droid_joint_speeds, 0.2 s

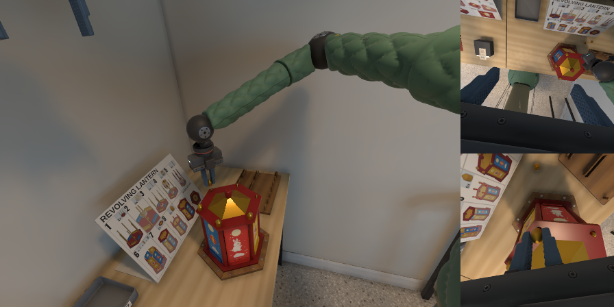R joints 99 61 -117 111 86 -70 87, 707 -369 257, 0 0 -100, -60 -80 0, 17. L joints 121 20 -94 89 -62 97 -110, 737 -65 747, 0 0 -100, 0 -100 0, 110. Torso joints 868. Base. Camera 350 162 710, 39 -79 -48, -92 -39 -9

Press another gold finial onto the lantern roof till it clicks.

[-0.04, 0.02, 0.00, 0.04, -0.05, 0.05, -0.07, 1.00, 0.00, 0.00, 0.00, 0.01, 0.00, 0.00, 0.00, 0.00, 0.001, 0.000, 0.000, 0.00]
